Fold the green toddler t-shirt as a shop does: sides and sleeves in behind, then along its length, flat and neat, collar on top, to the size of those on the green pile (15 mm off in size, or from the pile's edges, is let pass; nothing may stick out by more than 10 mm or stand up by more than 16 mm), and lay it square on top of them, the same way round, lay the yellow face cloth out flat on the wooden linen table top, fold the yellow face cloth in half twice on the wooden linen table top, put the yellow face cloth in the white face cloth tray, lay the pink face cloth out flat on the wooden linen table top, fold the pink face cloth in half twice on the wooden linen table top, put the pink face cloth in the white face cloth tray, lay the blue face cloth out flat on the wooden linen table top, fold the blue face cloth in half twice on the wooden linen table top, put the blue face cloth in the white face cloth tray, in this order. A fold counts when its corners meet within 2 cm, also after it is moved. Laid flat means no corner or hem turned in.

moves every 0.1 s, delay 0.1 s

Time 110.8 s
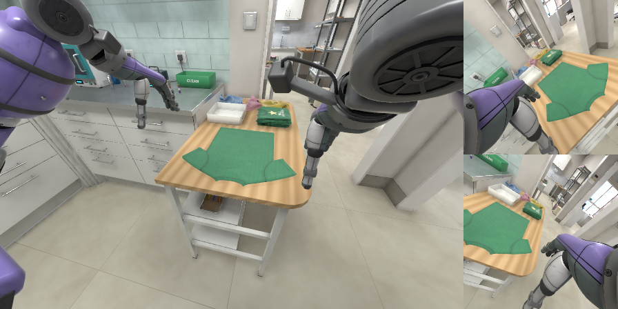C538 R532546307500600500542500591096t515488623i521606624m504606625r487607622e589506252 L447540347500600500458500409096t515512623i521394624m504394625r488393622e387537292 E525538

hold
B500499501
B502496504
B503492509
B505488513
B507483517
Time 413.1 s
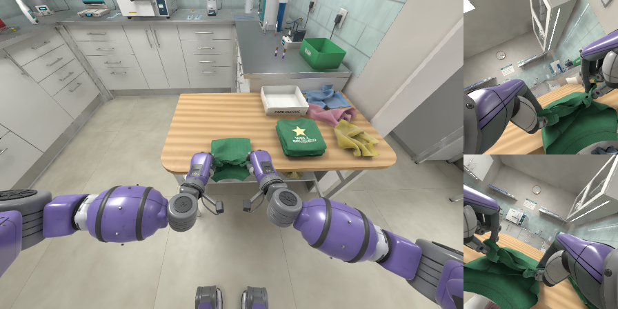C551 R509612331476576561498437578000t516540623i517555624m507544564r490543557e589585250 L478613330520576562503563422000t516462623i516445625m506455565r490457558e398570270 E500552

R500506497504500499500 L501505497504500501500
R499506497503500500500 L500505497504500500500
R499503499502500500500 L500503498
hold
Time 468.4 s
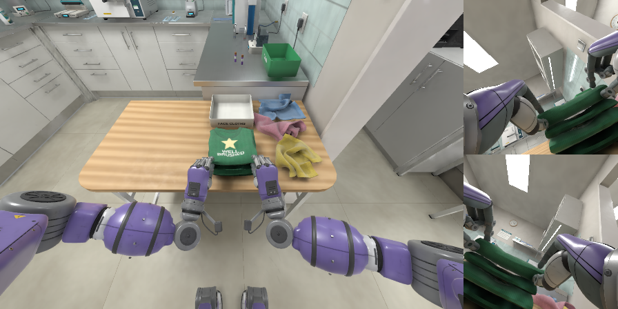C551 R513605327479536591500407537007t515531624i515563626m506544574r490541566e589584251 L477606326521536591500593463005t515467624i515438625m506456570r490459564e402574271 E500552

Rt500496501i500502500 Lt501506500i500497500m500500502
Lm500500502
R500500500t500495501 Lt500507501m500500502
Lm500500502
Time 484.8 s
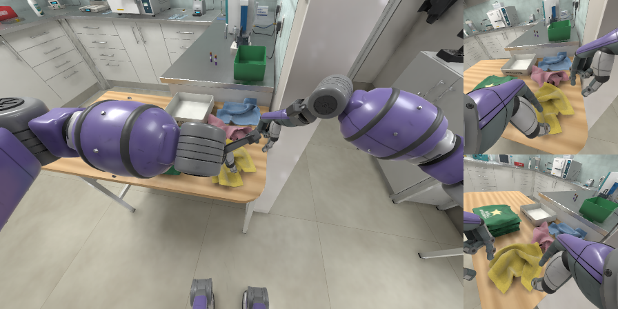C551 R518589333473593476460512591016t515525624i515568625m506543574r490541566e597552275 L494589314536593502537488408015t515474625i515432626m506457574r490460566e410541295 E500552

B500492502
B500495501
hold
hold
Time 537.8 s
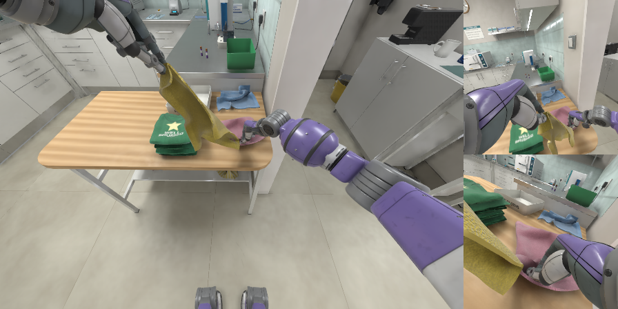C551 R508623368474597499483497598000t533537623i517550622m506544573r490540565e570570285 L462528325543589516506515401000t515456623i516440627m507455563r489457555e377513262 E500552

L494482501506499500500
L494482501506499500500
L493481501506500500500
L493481501506500500500
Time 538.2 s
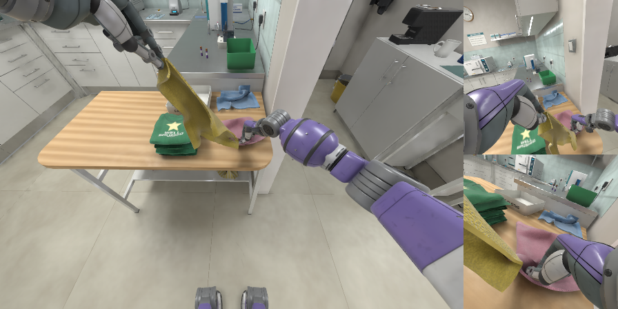C551 R508623368474596498482497598000t535538623i517550622m506544573r490540565e570570285 L461526326542588521506521402000t515455623i516440627m507455563r489457555e377513261 E500552

L493481501506499500500
L500500501500500500500
hold
hold
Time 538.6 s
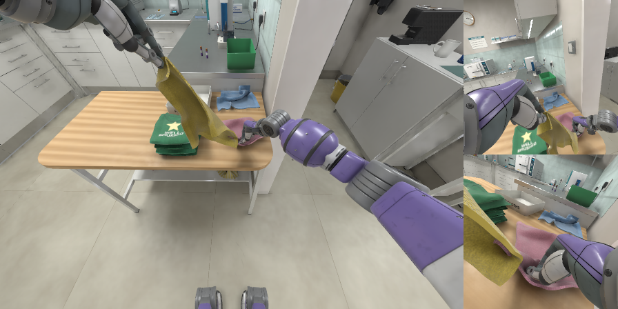C551 R508623369474597499482496598000t533538623i517550622m506544573r490540565e570570285 L462528326542588521505521402000t515455623i516440627m507455563r489457555e377513261 E500552

hold
hold
hold
hold
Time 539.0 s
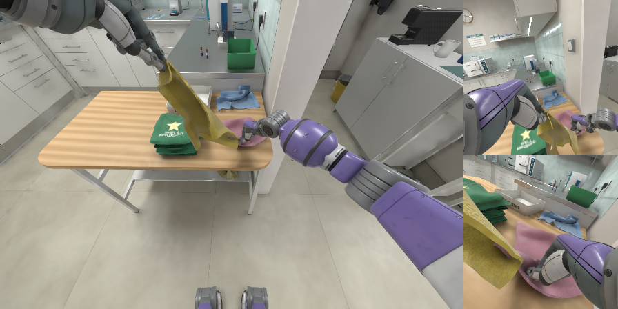C551 R508623369474597499482496598000t533537623i518550622m506544573r490540565e570571285 L462527326542588521505521402000t515455623i516440627m507455563r489457555e377514262 E500552

hold
R511525497
hold
hold
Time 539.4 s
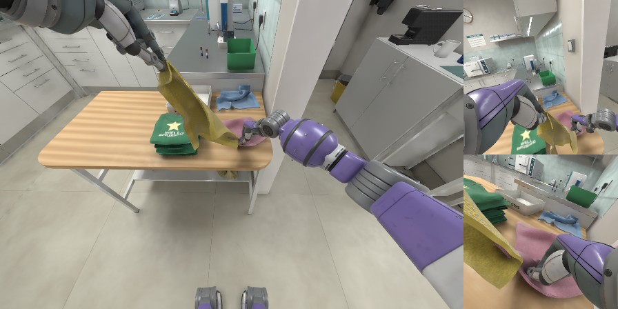C551 R508623369474597499482496598000t533537623i518550622m506544573r490540565e570571285 L462527326542588521505521402000t515455623i516440627m507455563r489457555e377514261 E500552

R511526497
hold
hold
L498493501
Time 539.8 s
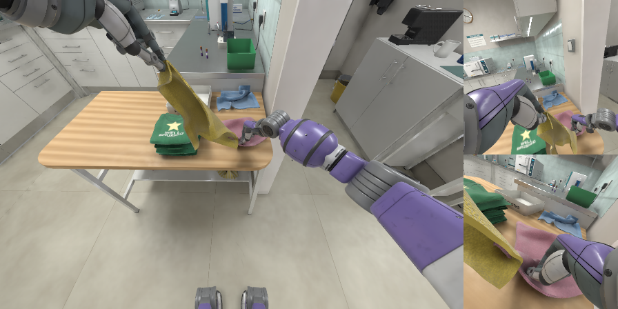C551 R508623369474597500482496598000t533537623i518550622m506544573r490540565e570571285 L462527326542588521505521402000t515455623i516440627m507455563r489457555e377514262 E500552

hold
hold
hold
hold
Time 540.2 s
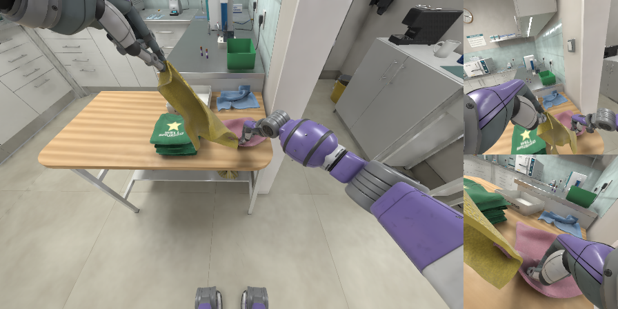C551 R508623369474597500482496598000t533537623i518549622m506544573r490540565e570571285 L462527326542588521505521402000t515455623i516440627m507455563r489457555e377514262 E500552

hold
hold
hold
hold
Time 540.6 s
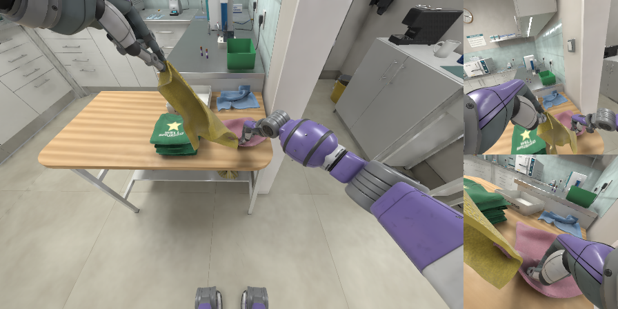C551 R508623369474597500482496598000t533537623i518549622m506544573r490540565e570571285 L462527326542588521505521402000t515455623i516440627m507455563r489457555e377514261 E500552

L502499503500500499500t504471484i507538479
L506505505499499499500t504475487i507535482
L509509506499499500500t503477489i506533484
L510510506499499500500t503479490i506531486
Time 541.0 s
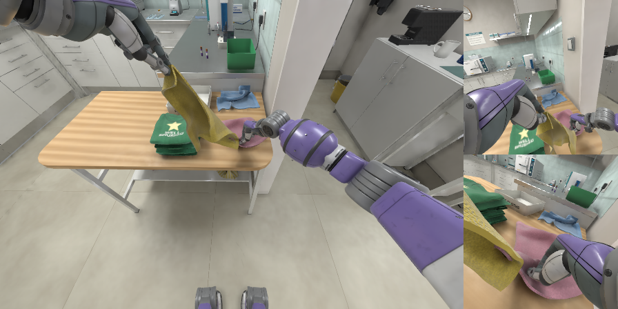C551 R508623369475597500483496598000t531537624i518549622m506544573r490540565e570571285 L463530327543588520506519402000t515456623i516440627m507455563r489457555e378514263 E500552

R510526497 L511513506498500500500t503480491i506530487
L511514506498500500500t503481491i506529487
L511515507498500499500
L512516507498500499500t502481492i505528488
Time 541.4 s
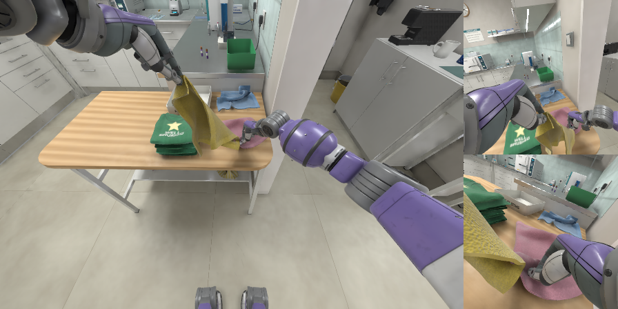C551 R508623369475597500483496598000t530537624i518549622m506544573r490540565e570571286 L468535328542589518506517402000t515456623i515441627m507455563r489457555e380515268 E500552

L512517508498499500500t502482492i505527488e506500511
L512518507498499500500
L512517508498500500500t502482492
L512517507497500500500
